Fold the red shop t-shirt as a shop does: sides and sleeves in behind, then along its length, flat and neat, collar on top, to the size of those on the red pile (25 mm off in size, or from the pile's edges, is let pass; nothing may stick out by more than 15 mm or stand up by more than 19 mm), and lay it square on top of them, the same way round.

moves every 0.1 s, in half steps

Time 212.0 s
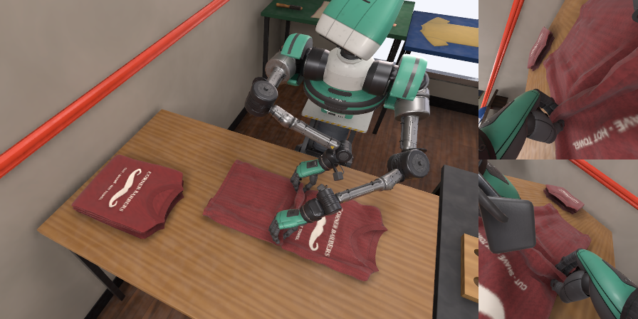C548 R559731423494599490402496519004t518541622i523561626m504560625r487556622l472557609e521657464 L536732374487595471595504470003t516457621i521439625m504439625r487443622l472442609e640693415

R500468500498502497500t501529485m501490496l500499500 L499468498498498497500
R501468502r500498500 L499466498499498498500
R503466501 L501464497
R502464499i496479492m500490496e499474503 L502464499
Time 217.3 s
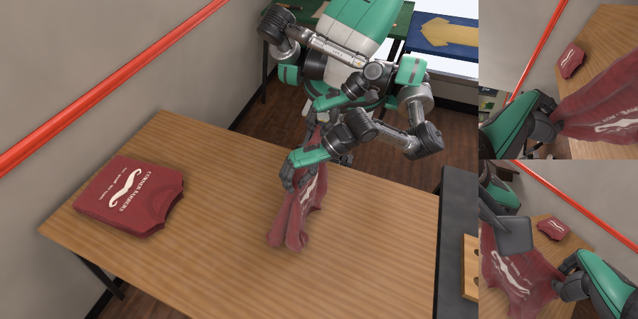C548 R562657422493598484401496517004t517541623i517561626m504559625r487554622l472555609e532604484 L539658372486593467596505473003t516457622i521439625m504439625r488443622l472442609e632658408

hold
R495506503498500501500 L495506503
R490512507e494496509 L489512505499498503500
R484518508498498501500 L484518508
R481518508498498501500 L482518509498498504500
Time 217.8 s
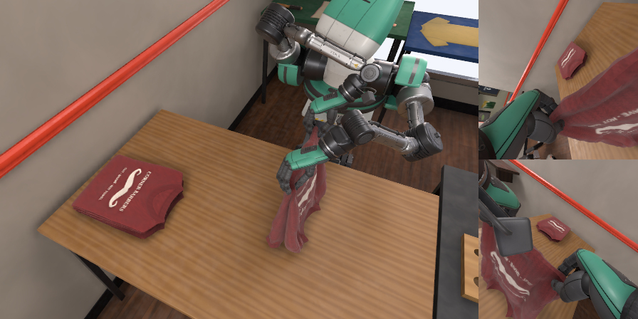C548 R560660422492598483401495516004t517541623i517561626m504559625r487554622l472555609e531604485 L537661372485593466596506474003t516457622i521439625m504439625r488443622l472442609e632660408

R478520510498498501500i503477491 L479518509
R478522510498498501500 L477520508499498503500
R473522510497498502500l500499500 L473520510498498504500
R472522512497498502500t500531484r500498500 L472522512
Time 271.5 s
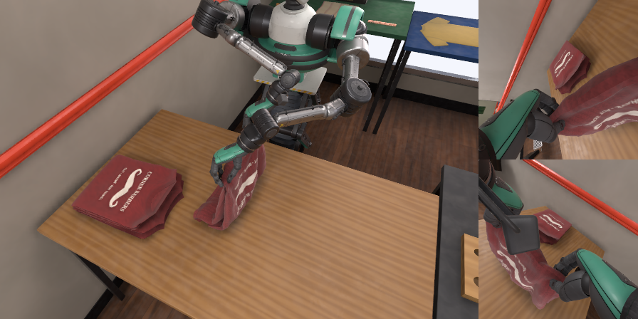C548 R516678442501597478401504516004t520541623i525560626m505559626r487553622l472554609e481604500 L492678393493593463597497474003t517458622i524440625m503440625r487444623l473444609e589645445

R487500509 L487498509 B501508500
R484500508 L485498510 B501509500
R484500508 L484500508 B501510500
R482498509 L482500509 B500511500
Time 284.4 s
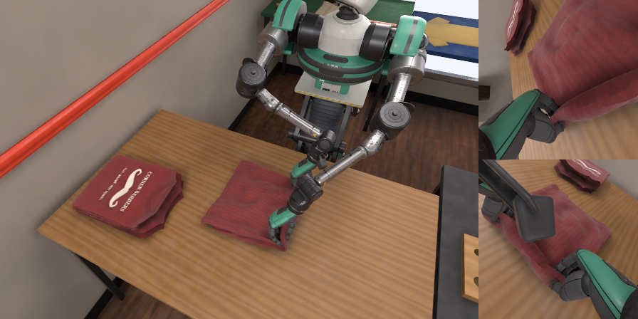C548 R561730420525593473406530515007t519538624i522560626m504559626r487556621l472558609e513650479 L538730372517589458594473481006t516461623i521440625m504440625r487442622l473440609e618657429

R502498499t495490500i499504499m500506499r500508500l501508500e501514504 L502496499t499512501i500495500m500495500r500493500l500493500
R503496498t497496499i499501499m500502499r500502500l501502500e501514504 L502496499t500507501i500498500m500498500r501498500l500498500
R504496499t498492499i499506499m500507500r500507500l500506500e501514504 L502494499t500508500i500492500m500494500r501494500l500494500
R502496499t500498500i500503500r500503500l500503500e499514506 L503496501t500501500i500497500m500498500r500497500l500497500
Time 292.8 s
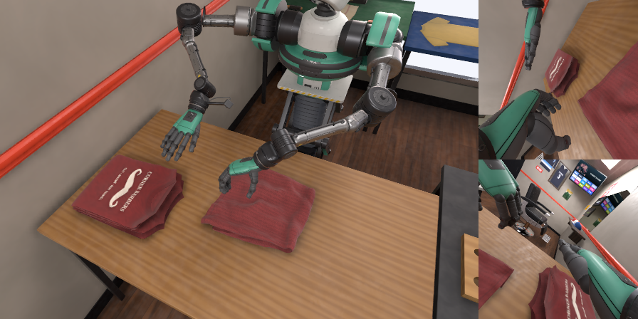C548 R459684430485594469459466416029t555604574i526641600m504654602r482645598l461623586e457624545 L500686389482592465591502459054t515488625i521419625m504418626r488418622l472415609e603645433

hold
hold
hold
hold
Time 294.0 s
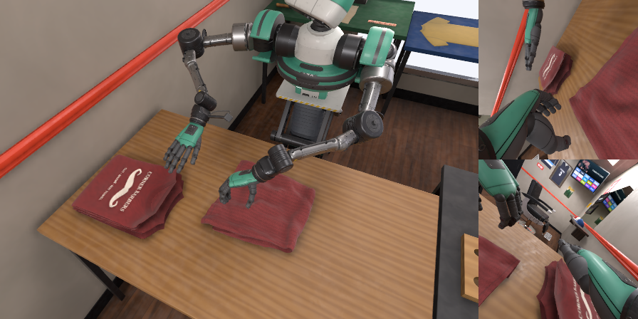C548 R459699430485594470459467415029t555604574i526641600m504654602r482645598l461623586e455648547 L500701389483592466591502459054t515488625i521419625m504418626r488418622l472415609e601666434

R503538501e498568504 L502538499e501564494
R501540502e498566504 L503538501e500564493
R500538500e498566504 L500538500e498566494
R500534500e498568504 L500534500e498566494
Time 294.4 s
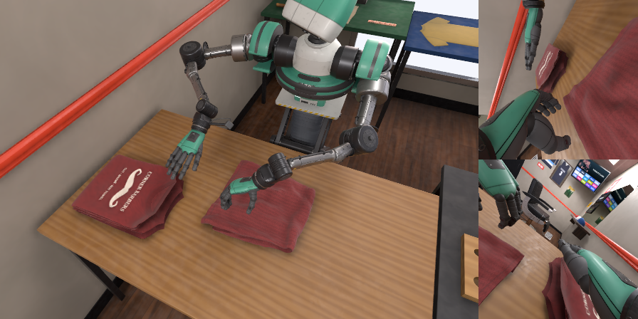C548 R459707430485594470459466415029t555604574i526641600m504654602r482645598l461623586e455662548 L500710389483592466591502459054t515488625i521419625m504418626r488418622l472415609e601680432

R500522500e498564504 L500520500498500501500e497560492
R501504502e501544504 L501502502e496536498
R501496502497502499500e502520503
hold
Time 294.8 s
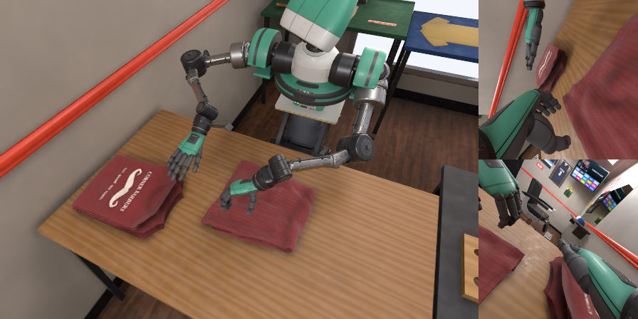C548 R459708430485594469459465416029t555604574i526641600m504654602r482645598l461623586e454672549 L500711389482592465591502459054t515488625i521419625m504418626r488418622l472415609e600688431

R501502502500500500500 L501504502
hold
hold
R489504495
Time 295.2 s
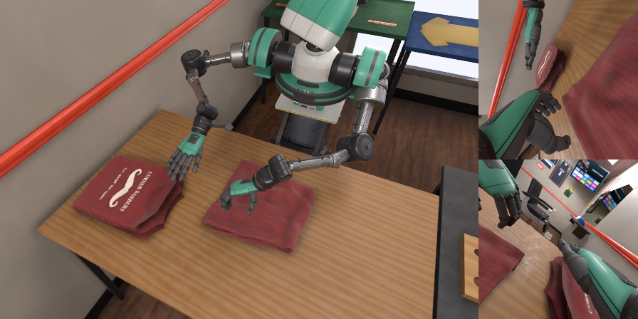C548 R459709430485594469459466415029t555604574i526641600m504654602r482645598l461623586e455672549 L500711389482592465591502459054t515488625i521419625m504418626r488418622l472415609e600688432

R477502491498500501500
R470504487497500502500
R466506484494500502500
R462510482494500502500
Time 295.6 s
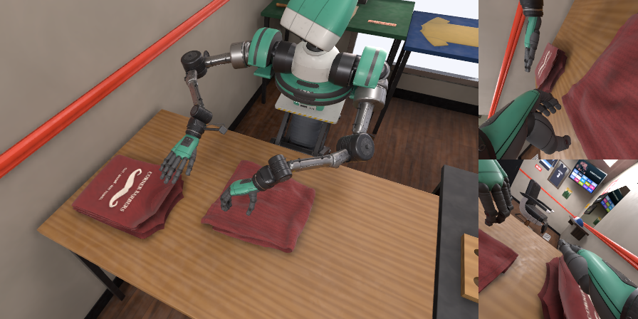C548 R452710427484593467459463417029t555604574i526641600m504654602r482645598l461623586e455673548 L500711389482592465591502459054t515488625i521419625m504418626r488418622l472415609e600688432

R460512483
R461514480497500502500
R462516479495500503500
R462520479495500503500
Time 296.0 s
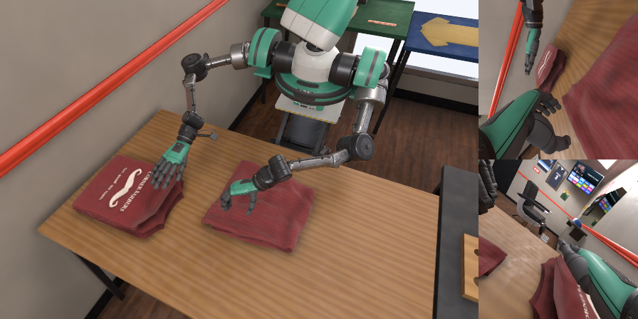C548 R444713423482592464460460418029t555604574i526641600m504654602r482645598l461623586e455674546 L500711389482592465591502459054t515488625i521419625m504418626r488418622l472415609e600688432

R464524478
R468526478497500502500
R471526478
R476528478
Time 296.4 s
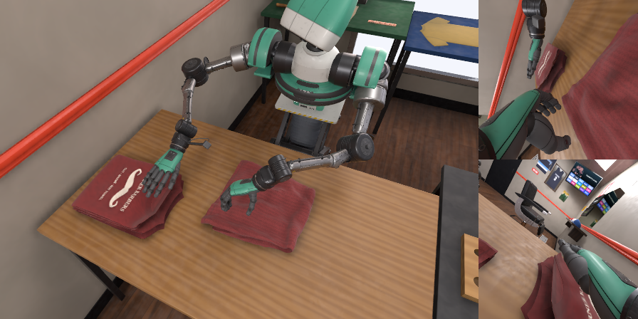C548 R437718418482591462461458418029t555604574i526641600m504654602r482645598l461623586e456678541 L500711389482592465591502459054t515488625i521419625m504418626r488418622l472415609e600688432

R479528476498500501500
R482530476
R485534477
R489538476
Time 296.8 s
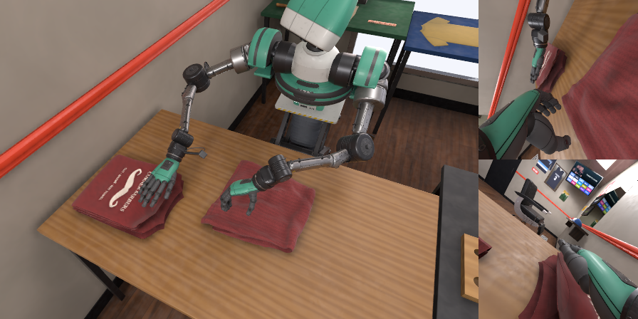C548 R433725412481591462461458418029t555604574i526642600m504654602r482645598l461623586e457681536 L500711389482592465591502459054t515488625i521419625m504418626r488418622l472415609e600688432

R491540479
R496540486
R500536493e507514488
R507532496e506512491
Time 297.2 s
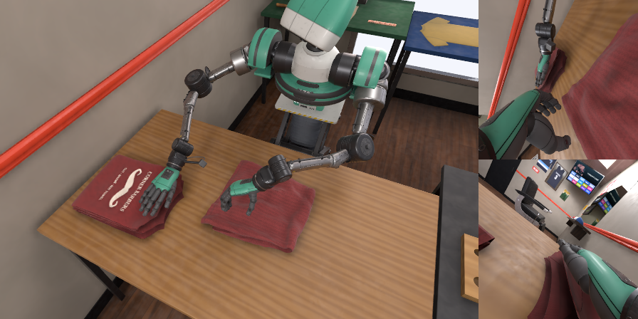C548 R432733410481591462461457419029t555604574i526642599m504654602r482645598l461623586e459685531 L500711389482592465591502459054t515488625i521419625m504418626r488418622l472415609e600688432

R509530496e507514493
R514528496
R512526497
R506514498
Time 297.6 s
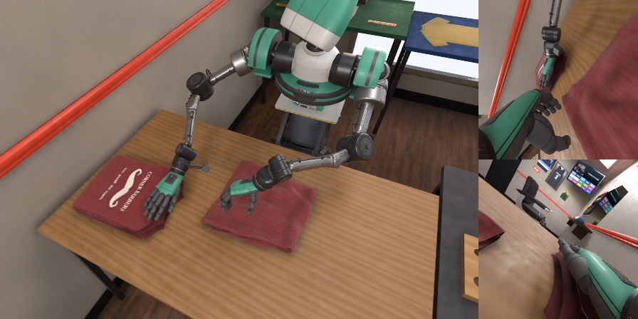C548 R435738409481590462461457419029t555604574i526642599m504654602r482645598l461623586e461688530 L500711389482592465591502459054t515488625i521419625m504418626r488418622l472415609e600688432

hold
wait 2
R500504500
R500508500
R500508500
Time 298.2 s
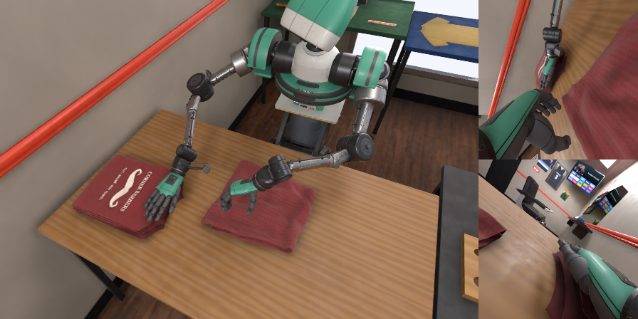C548 R435739409481590462461457419029t555604574i526642599m504654602r482645597l461623586e461689530 L500711389482592465591502459054t515488625i521419625m504418626r488418622l472415609e600688432

R501508502
R501506502i501503496
R500506500i501503495
R500508500i501503495m500499501r500499500
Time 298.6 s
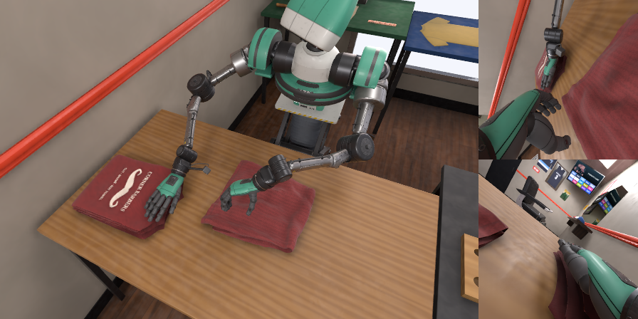C548 R435740409481590461461457419029t555604574i527643598m504654601r482645597l461623585e461690530 L500711389482592465591502459054t515488625i521419625m504418626r488418622l472415609e600688432

Rl499500500
R501506502i500503495
R500508500i500503495r501499501
R500508500i500503493
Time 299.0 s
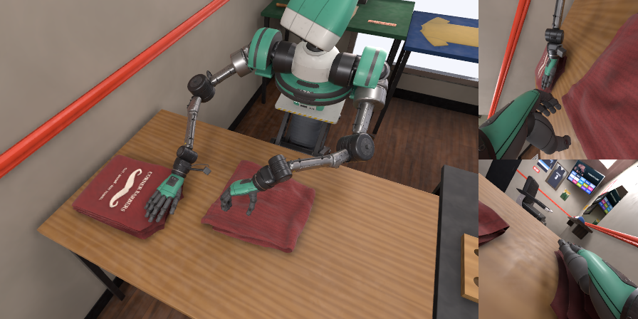C548 R435741409481590461461457419030t555604574i527644597m504654601r482645596l460623585e462690530 L500711389482592465591502459054t515488625i521419625m504418626r488418622l472415609e600688432

R500508500i500504492m500498501
R501508502i500501496
R501508502i500498503r500499502l500499501
R501508502i500499504m500499502
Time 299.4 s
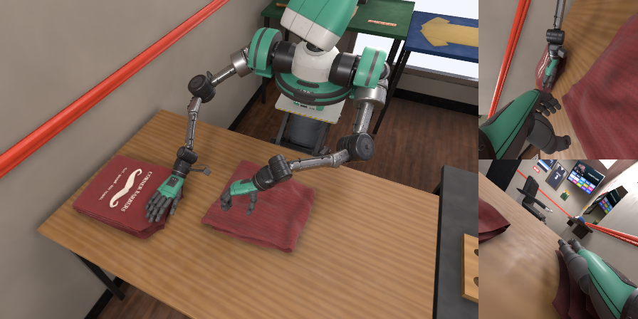C548 R435742409481590461461457419031t555604574i527646592m504653601r483645597l460623585e462691530 L500711389482592465591502459054t515488625i521419625m504418626r488418622l472415609e600688432

R500508500m500498503
Ri500498503m500498503
Ri500498502l501499501
hold
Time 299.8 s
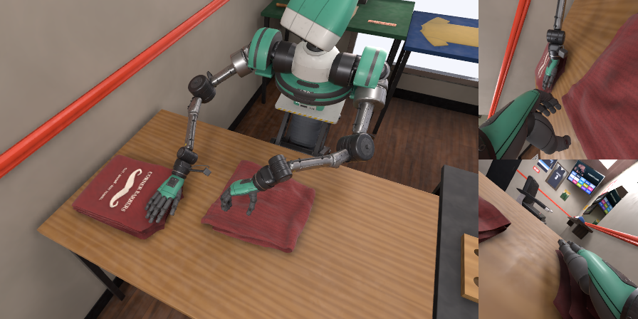C548 R435743409480590461461457419030t555604574i527644596m504653602r483645597l460623585e462691529 L500711389482592465591502459054t515488625i521419625m504418626r488418622l472415609e600688432

Ri500499501r500498502
R501506502
R501508502r499498502
R500512500l499499501
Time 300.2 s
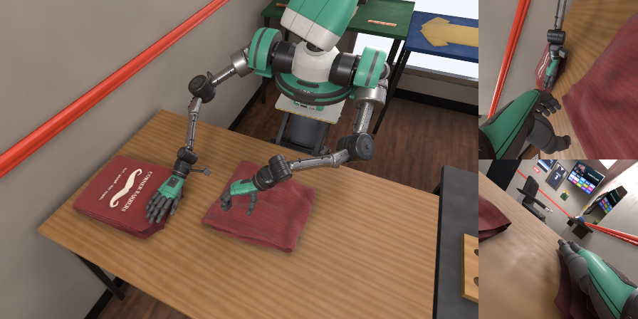C548 R435743409480590461461456419030t555604574i527644596m504653602r482645598l461623585e462691530 L500711389482592465591502459054t515488625i521419625m504418626r488418622l472415609e600688432

R500512500
R501512502r500499501
R501514502i499499501
R501514502
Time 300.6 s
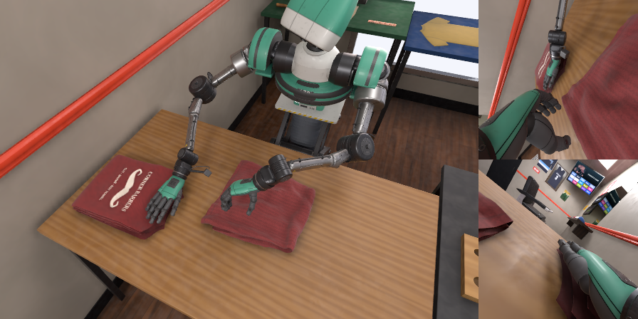C548 R435744409480590461461456419030t555604574i527644597m504654601r482645597l460623585e463692529 L500711389482592465591502459054t515488625i521419625m504418626r488418622l472415609e600688432

R499514503t501500500m500498503
R499516503
Rr501498503
R498516501
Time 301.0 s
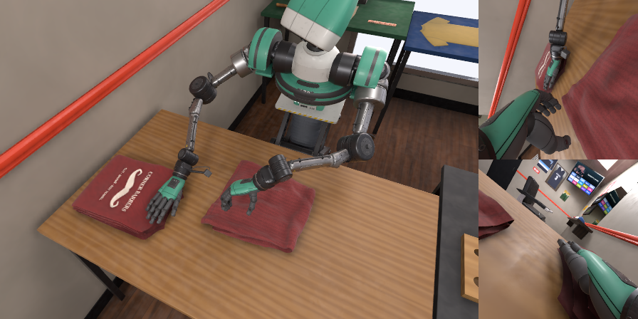C548 R435745409480590461461456419030t556604574i526644596m504654601r482646596l460623585e463693529 L500711389482592465591502459054t515488625i521419625m504418626r488418622l472415609e600688432

R498516501t499500500
R501516502r500497504
R501518502i500499502r500496504l500498502
Rm501496503r500497503
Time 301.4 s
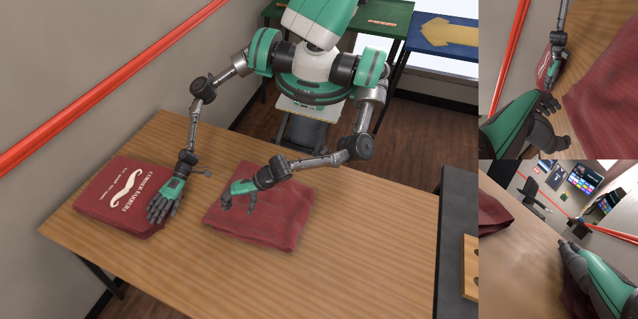C548 R435745409480589460461455419031t555604574i527644596m504655601r482646597l460623584e463693529 L500711389482592465591502459054t515488625i521419625m504418626r488418622l472415609e600688432

R499518503r500496503
Ri500499501m501496504
R501518502i501500500r500496504
R501520502i500499500m500496505l501498503
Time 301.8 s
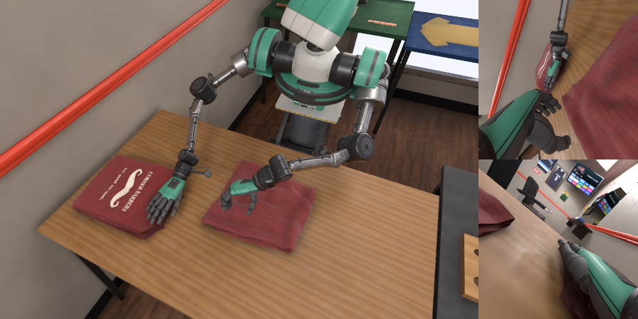C548 R435745409479589460462455419031t555604574i527645596m505654601r482645596l460623584e463693529 L500711389482592465591502459054t515488625i521419625m504418626r488418622l472415609e600688432

Ri500498501
Ri500497502m500495505r500496505
Rm500495506l500497503
R501520502i499498502
Ri499498502
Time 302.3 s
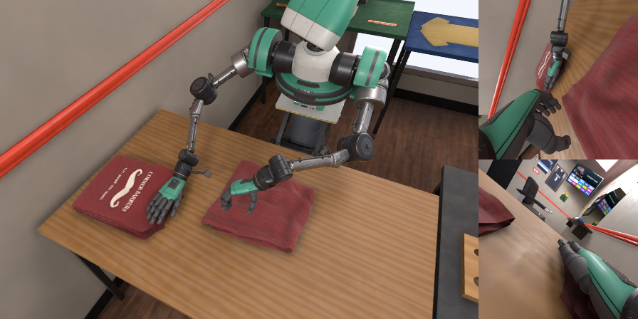C548 R435745409479589460462455419030t555604574i527643596m504654601r482645597l461623585e464694529 L500711389482592465591502459054t515488625i521419625m504418626r488418622l472415609e600688432

Rr501496505
Ri500498503
Ri500499502m501495505
Rt499500500r500495505
Rt498501500
R501518504t498501500i499499502m500495505l499498503
R501500504t498501500
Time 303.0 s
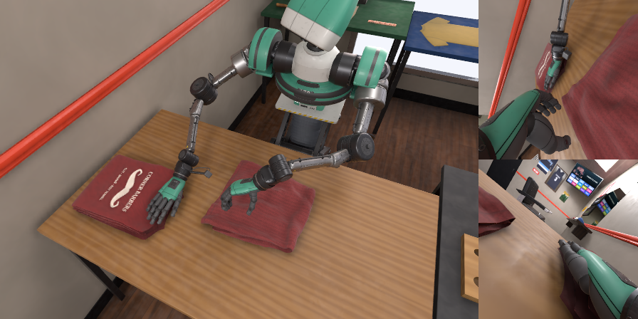C548 R435745409479589460462455420029t554604574i527643597m505653602r483645598l460623585e464694529 L501711389482592465591502459054t515488625i521419625m504418626r488418622l472415609e600688432

R501480502
R500460500506500494500i500499501l500499501
R500446500t502499500m500497503
R501438502503500493500t503499500i500501498m500499501r500499501l500501498
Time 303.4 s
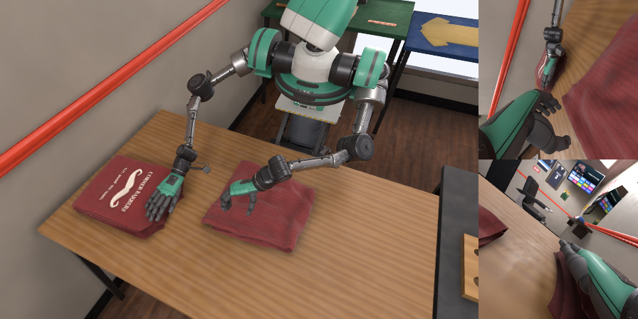C548 R435738409481590462461457419026t553605574i526642599m504649606r483641602l460622587e461689530 L500711389482592465591502459054t515488625i521419625m504418626r488418622l472415609e600688432

R505438504501502494500m500503497r500503497
R512442511502504496500m500504496r500504496
R522448522502504496500
R534454537501508494500m500502498
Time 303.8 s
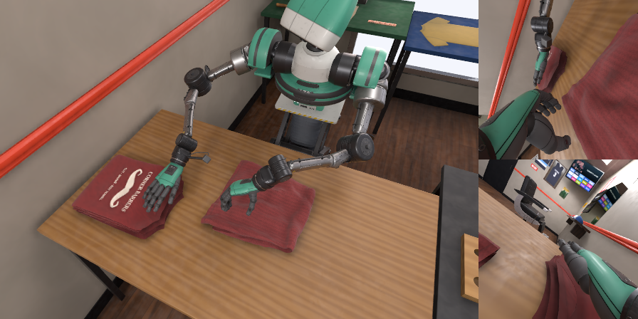C548 R437726412483592463458460419029t556604574i526643597m504652603r483644598l460622585e458684534 L500711389482592465591502459054t515488625i521419625m504418626r488418622l472415609e600688432

R550456551500512493500e489476545
R563460559500514493500e489474548
R568464563502516492500
R568474563503518491500
